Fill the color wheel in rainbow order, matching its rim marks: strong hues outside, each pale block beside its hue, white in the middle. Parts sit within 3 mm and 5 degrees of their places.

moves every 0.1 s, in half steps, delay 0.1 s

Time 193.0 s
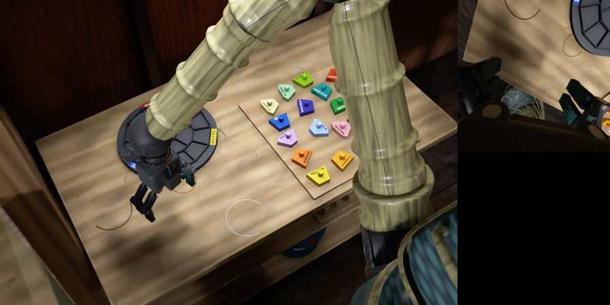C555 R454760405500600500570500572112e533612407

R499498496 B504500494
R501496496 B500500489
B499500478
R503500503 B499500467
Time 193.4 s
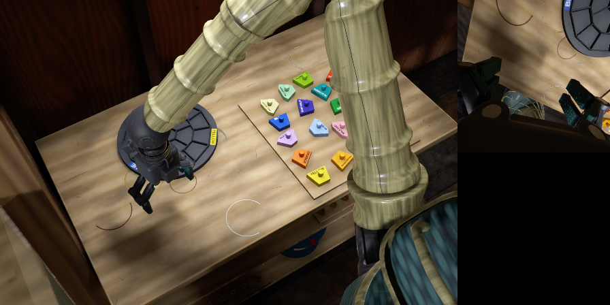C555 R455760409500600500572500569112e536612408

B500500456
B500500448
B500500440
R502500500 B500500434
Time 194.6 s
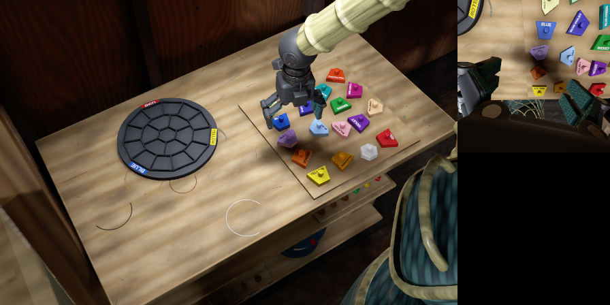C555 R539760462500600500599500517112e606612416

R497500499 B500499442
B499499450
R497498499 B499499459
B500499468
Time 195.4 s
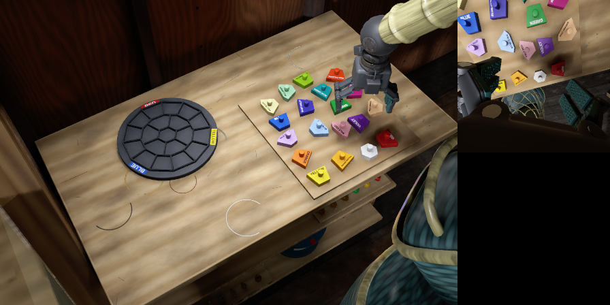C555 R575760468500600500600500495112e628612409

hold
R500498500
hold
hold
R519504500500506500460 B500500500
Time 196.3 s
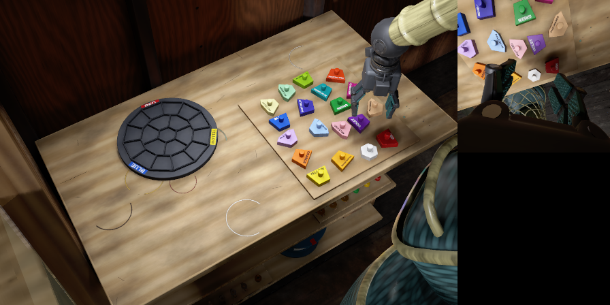C555 R585764467500600500599500487063e631612409

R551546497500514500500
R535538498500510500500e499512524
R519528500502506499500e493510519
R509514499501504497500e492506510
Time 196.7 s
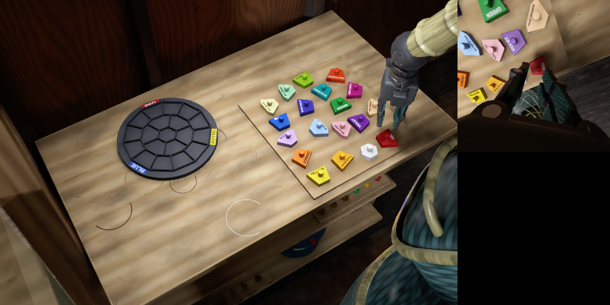C555 R595773467499600500598501478028e631615413

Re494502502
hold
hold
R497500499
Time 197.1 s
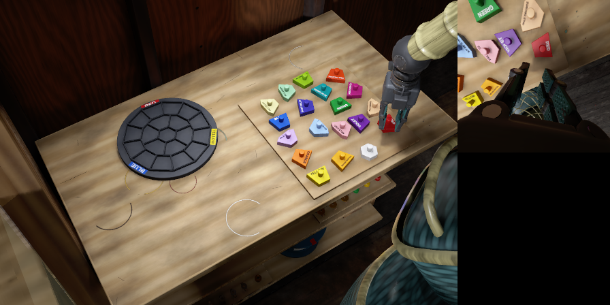C555 R595774467500600500597500477028e630615413

R501500504
R506500520
R512502536500502500500
R516508547
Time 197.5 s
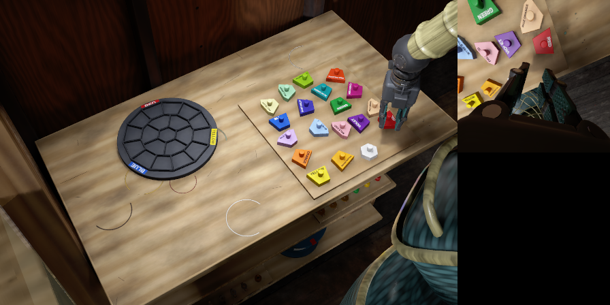C555 R596774470500600500597500477028e632616415

R516510547500502500500
R512512536
R507512522
hold
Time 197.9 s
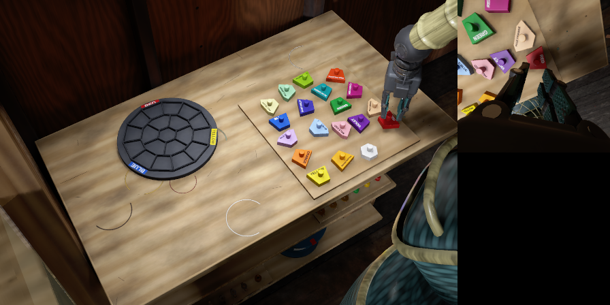C555 R599777479500600500597500476028e633620421

R501500502
R500498500
hold
R499506503
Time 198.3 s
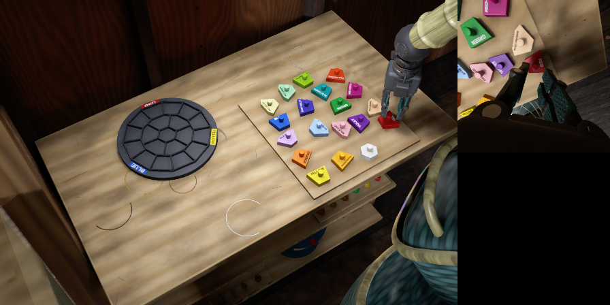C555 R600777480500600500597500476028e633620421

R502526511
R503542515500502500500
R503544515
R501534509
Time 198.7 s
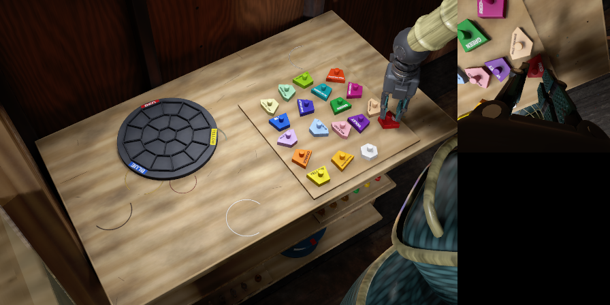C555 R600784482500600500597500475028e630624428

R500520500
R499510498
hold
hold
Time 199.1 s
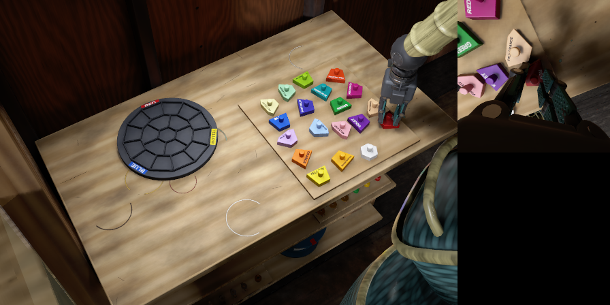C555 R600788483500600500597500475028e629626430

R500500500
hold
R500500500500500500472
hold
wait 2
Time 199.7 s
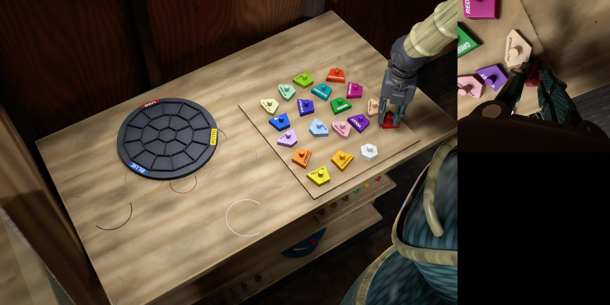C555 R600788483500600500597500475028e629626431

hold
hold
hold
hold
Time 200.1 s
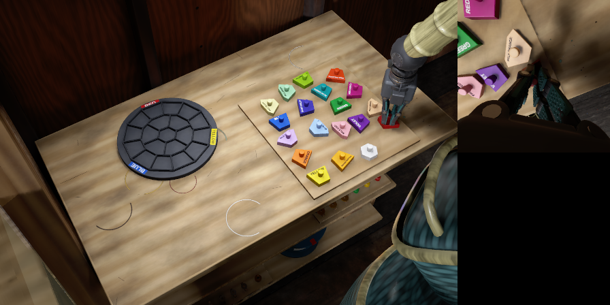C555 R600788483500600500597500475010e629626431

R499486498e516496492
R499450498e532478465
R490426499500496500500e529468450
R455438501500484500500e505480471
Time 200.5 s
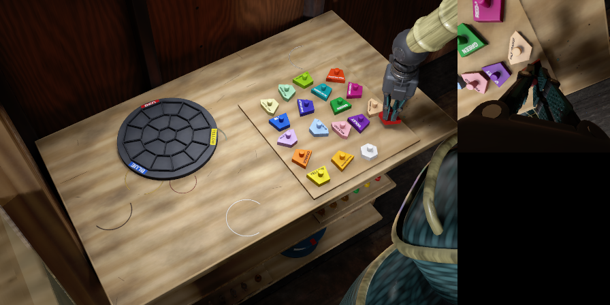C555 R599779483500600500597500476010e634622424

R420466505500474500500
R401484510500470500500
R396488509498468501500
R393488506498468501500
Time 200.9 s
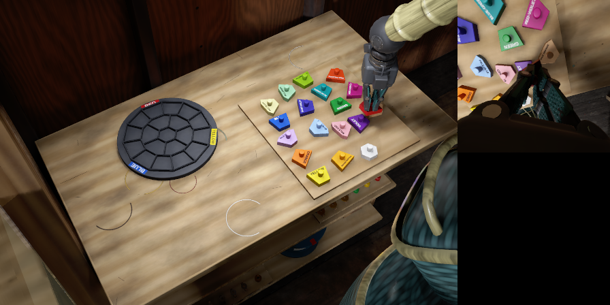C555 R579774485501600500600499498010e626622426

R393492508501470502500
R391494510501470502500e459518529
R392496507499470503500
R392496507499470503500
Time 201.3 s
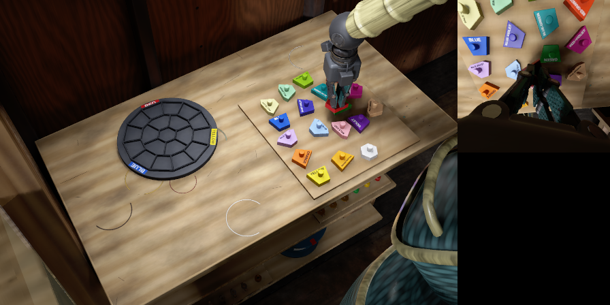C555 R556772486501600500598500521010e616626432

R392498507501468502500
R392498507501468502500
R393498509499470503500
R393498508499470503500e449534529
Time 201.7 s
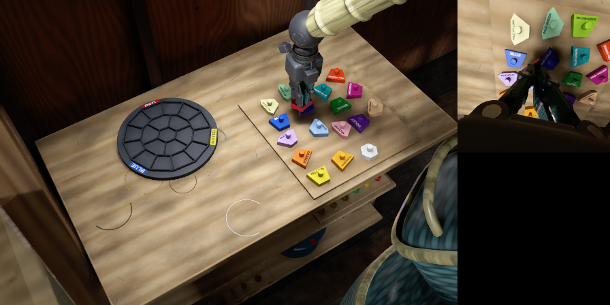C555 R532771488500600500590500543010e603631437

R393500508500470500500e447536528
R393500509501470502500
R393500509501470502500
R392500507501470502500
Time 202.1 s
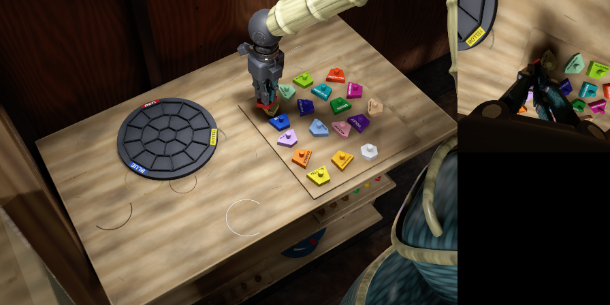C555 R508771490500600500578500563010e590639443

R392502507501470502500
R392502507501468502500
R393502509501468502500e438550519
R395504507501470502500
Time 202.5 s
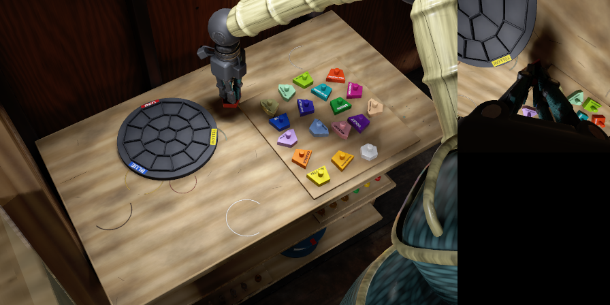C555 R484771491500600500561500580010e575649446

R395506507499470503500
R392504507500470500500
R393506509500470500500
R393508508501470502500
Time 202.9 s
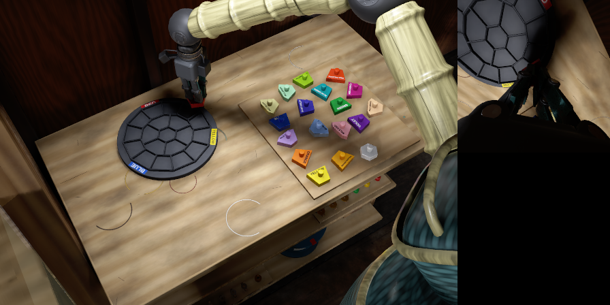C555 R461772493501600499541500591010e558662448

R396508509501470502500
R403508506501470502500
R420510505501472502500
R441510505501476502500
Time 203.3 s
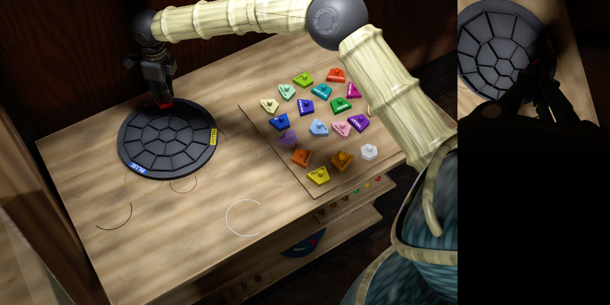C555 R440774494501600499519501598010e542677446

R462508504501484502500
R481504500
R496498501e502504503
R503498501501500502500
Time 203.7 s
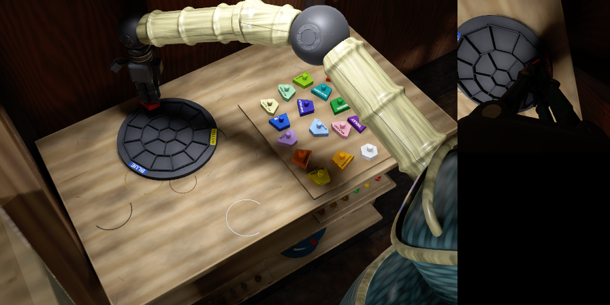C555 R435775495500600500512500599010e538682445

hold
hold
R498520501502504499500
R501542504502506499500
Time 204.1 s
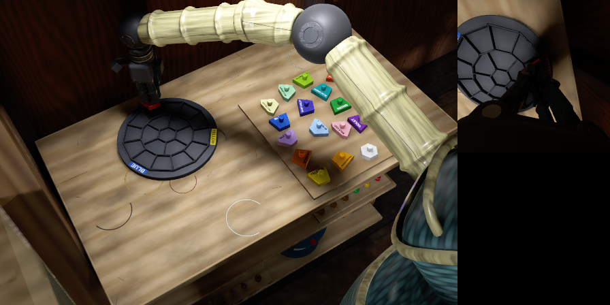C555 R435777495500600500513500599010e538682446

R501548504
R499534503500502500500
R500520500
R502514499
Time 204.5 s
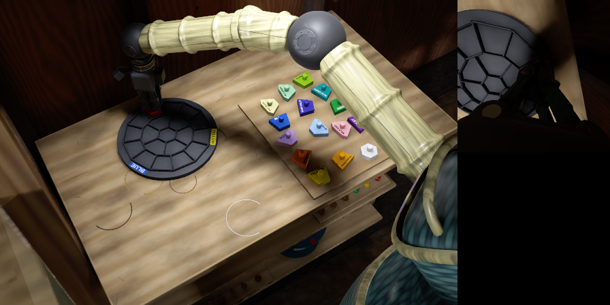C555 R435785496500600500515500599010e536687446

R500508500
hold
hold
R500502500500500500512
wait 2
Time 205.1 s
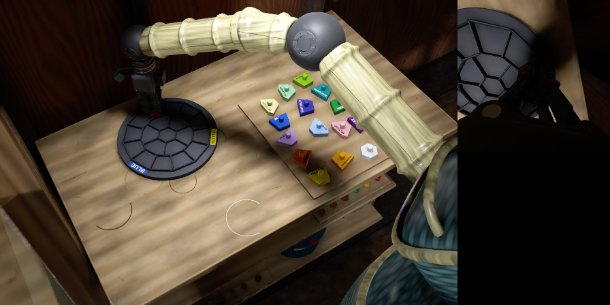C555 R435786496500600500515500599010e536687446

hold
hold
hold
R500480500
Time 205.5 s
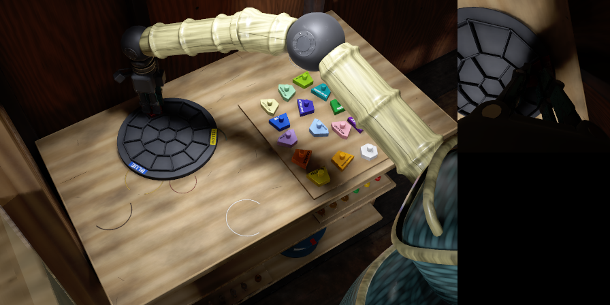C555 R435786496500600500515500599022e536687446

R500448500
R519440504500498500506
R554460510500492500500e555456521
R583480520500490500500
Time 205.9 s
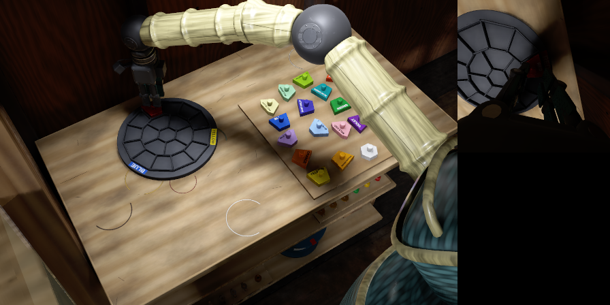C555 R440777497500600501513499599028e543679448

R598488524498490501500
R601488522497488499500
R601490522499488498500
R602494524500490500500e586468525
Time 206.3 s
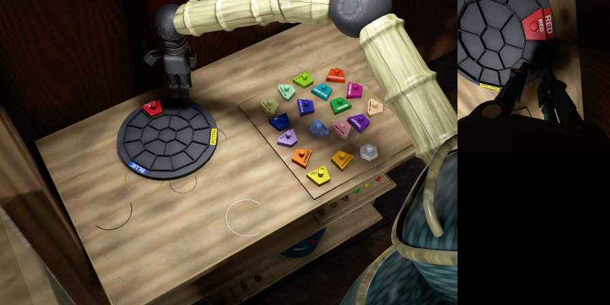C555 R462774502500600500504500600028e561669454

R600496525500490500500e590474524
R602496524499490498500e586478522
R602496524499490498500e586480518
R602496524499488498500e586482515
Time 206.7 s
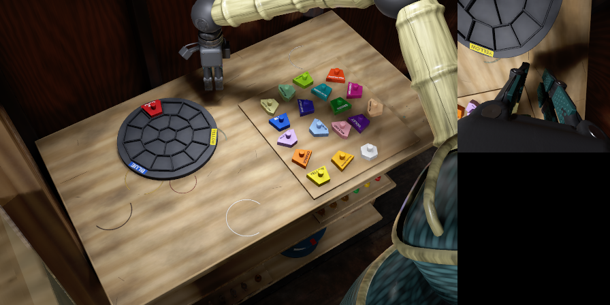C555 R485774507499600500496500600028e581664459

R601496522499488498500e585486513
R599496523500490500500e586488510
R599500523500490500500e585494509
R602498524501490497500e585496506
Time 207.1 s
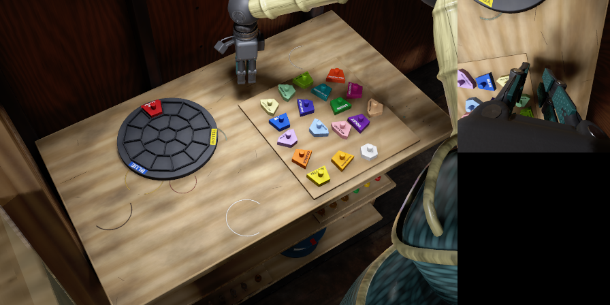C555 R507773513499600500488500599028e601661461

R602500524501490497500
R599500523499488498500
R600500525499488498500
R601502522500490500500e588508499
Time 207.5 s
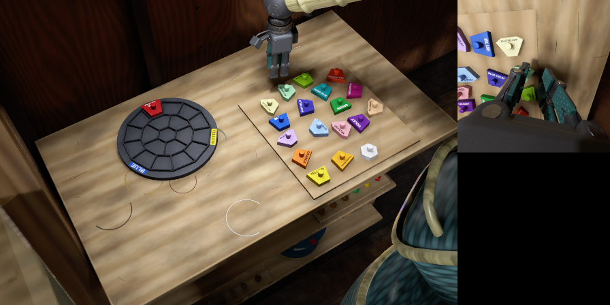C555 R530774518500600500479500598028e620661462

R601502522500490500500e590512498
R601502522499490498500e586514496
R600504525501490497500
R596506523502488499500
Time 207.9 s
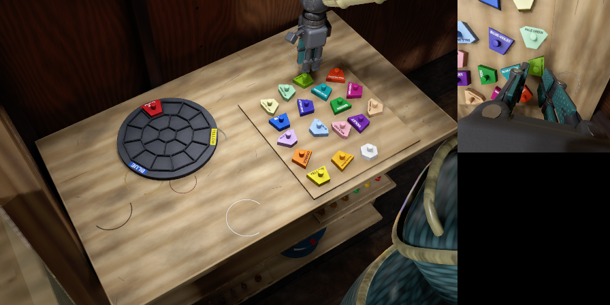C555 R552775524500600500472500596028e640664461

R587508519500488500500
R570508516499490498500
R548508511499494498500e538516496
R529506507502496499500e525512498
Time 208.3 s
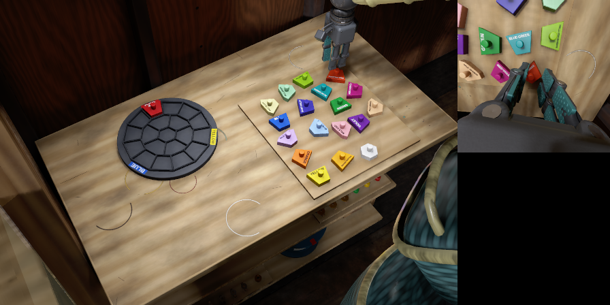C555 R568777527499600500465500593028e653668459

Re509504499
hold
hold
R499498498
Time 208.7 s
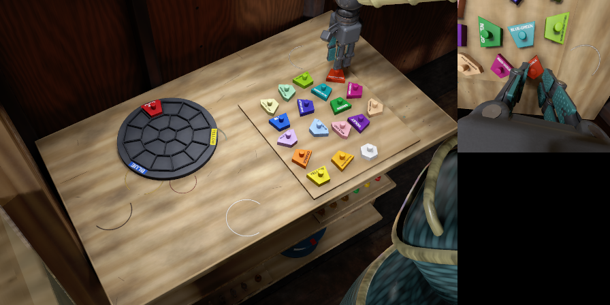C555 R569777528500600500464500593028e654668459

hold
R501496497
hold
R499498498
hold
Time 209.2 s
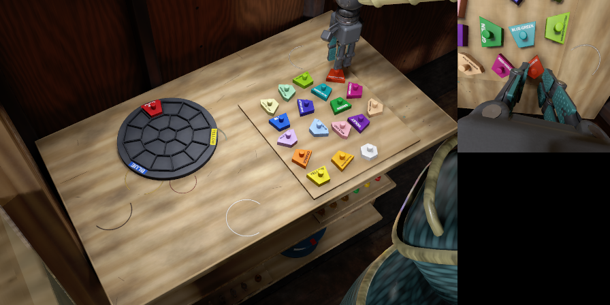C555 R570777527500600500464500593028e654668459

hold
R500520500
R499542503
R499548503
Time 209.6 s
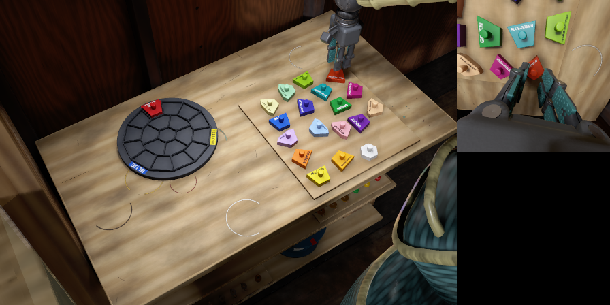C555 R570782528500600500464500593028e653669460

R498536501
R499522498500500500500
R499512498
hold
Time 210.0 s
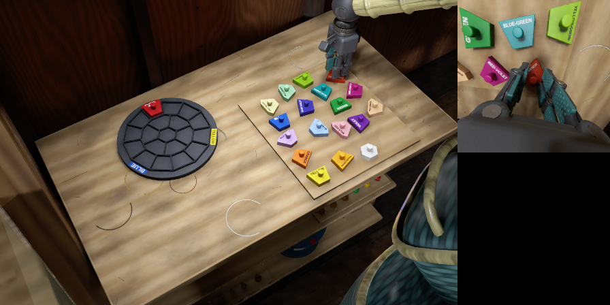C555 R569788528500600500464500593028e651671462

hold
hold
R499500498500500500472
hold
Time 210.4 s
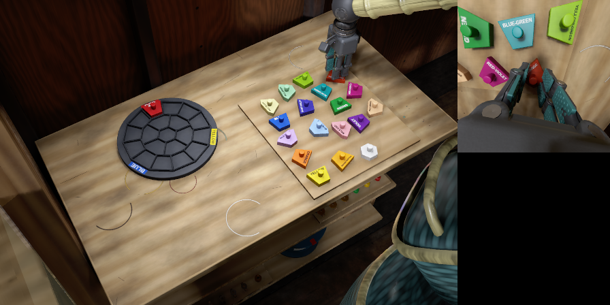C555 R569788528500600500464500593023e651672462

hold
hold
R499476498e509498496
R500436500e517484486
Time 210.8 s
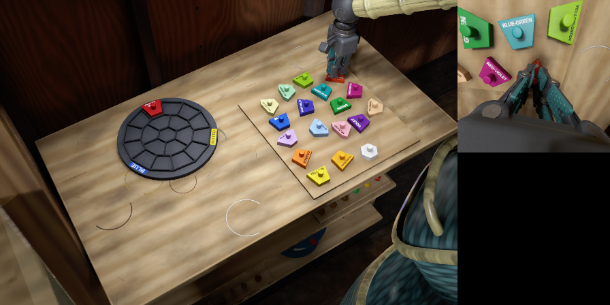C555 R569786528500600500464500593010e652671461

R485424496500508500500
R455446487500522500500
R431472483499538498500
R420484481499552498500
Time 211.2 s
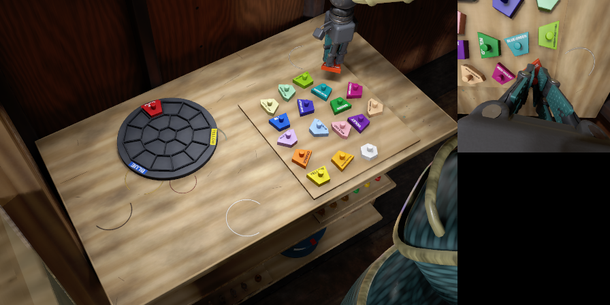C555 R561774526500600500479500598010e646664459

R416486479500560500500e418468499
R414488478501562502500e417470497
R414492478501562502500e413470495
R415494480500562500500e411472492
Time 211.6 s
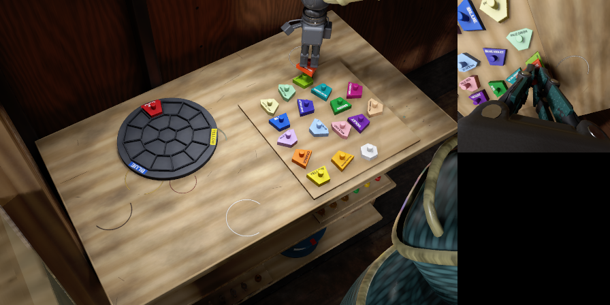C555 R542772521500600500526500597010e626656458

R416494479500562500500e410476490
R415496477500562500500e407478487
R414496478500562500500e407480482
R412496479501562502500e407484480
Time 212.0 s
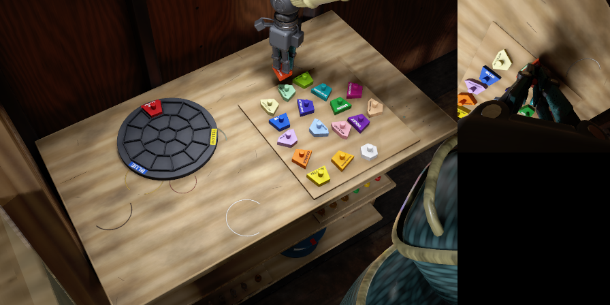C555 R523771517500600499567500574010e605652455

R414498478501562502500e408486477
R416498479500562500500e407490475
R415498480500562500500e409494474
R415500480502562499500e409498471
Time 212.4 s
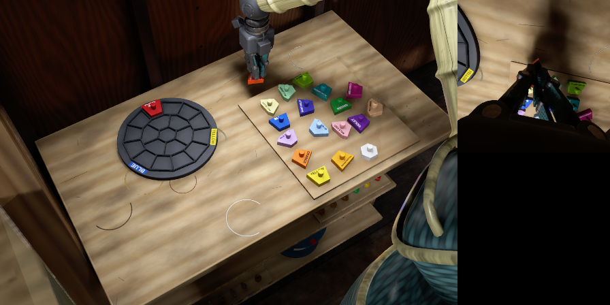C555 R504771512500600499594500535010e584649450

R415500480502562499500
R414500478501562502500
R415502477501560502500
R416504479501562502500
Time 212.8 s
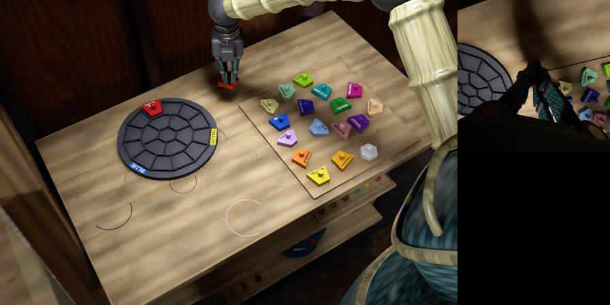C555 R485771507500600500599500488010e564651443

R415502480500562500500
R415504480500562500500
R415506480503562501500e423528467
R416508479503562501500e427532466
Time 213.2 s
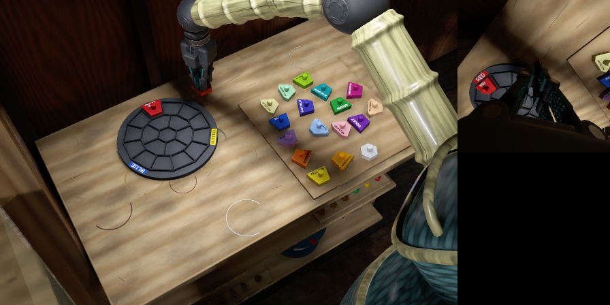C555 R466772503500600500583500444010e545656435

R420508481500558500500
R425508480500552500500
R440510485501540502500
R459508489501528502500
